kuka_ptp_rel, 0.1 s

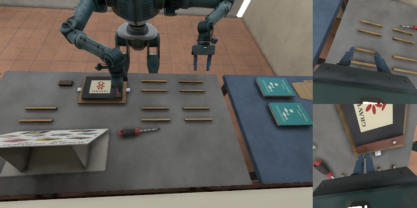R joints 82 15 -77 68 78 -97 -39, 554 -70 942, 0 -1 -100, -100 0 0, 8. L joints 82 91 -84 131 55 -56 -130, 454 366 999, 71 1 -71, 0 -100 -1, 60. Torso joints 380. Base. Camera 1033 54 1583, -51 8 -85, 4 100 7

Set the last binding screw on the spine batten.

R: PTP_REL {A1 -0.02, A2 0.17, A3 0.02, A4 0.09, A5 -0.01, A6 -0.01, A7 -0.09}
R: GRIP(0.0)
